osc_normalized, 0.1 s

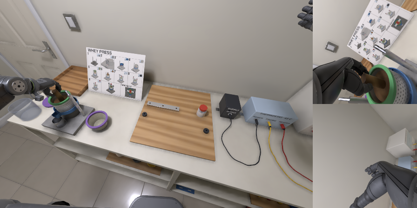R 518 -310 1444, 96 29 0, 28 -90 -33, 81, tips 13 -10 103, 18 89 104, 3 90 105, -11 90 102, -24 88 86. L 563 549 1056, 21 24 -95, -96 23 -15, 20, tips 13 -24 104, 20 -57 105, 5 -56 105, -9 -36 47, -18 -35 43. Base. Camera 131 5 1494, 66 3 -75, 5 -100 0

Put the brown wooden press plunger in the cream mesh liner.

[0.000, 0.000, 0.000, 0.000, 0.000, 0.000, -1.00, 0.000, 0.000, 0.000, 0.000, 0.000, 0.000, 0.000, 0.000, 0.000, 0.000, 0.000, 0.000, 0.000, 0.000, 0.000, -0.001, -0.001, -0.028, 0.000, 0.000, 0.000, 0.87, 0.000, 0.000, 0.000, 0.000, 0.000, 0.000, 0.000, 0.000, 0.000, 0.000, 0.000, 0.000, 0.000, 0.000, 0.000, 0.000, 0.000, 0.000]
